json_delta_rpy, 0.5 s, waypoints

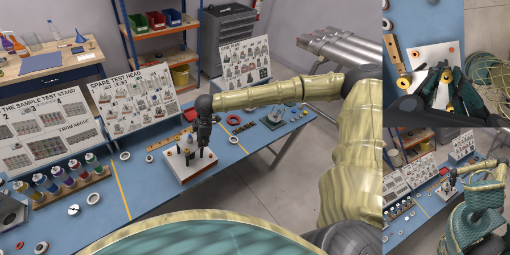R 619 -224 206, 0 0 -100, -99 14 0, 21. Head -16 48. Camera 126 -23 894, 64 -19 -74, -28 -96 0

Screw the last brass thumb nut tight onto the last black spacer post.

{"arm": {"position": {"x": -0.8, "y": -0.3, "z": -0.3}, "grip": 0.31}}
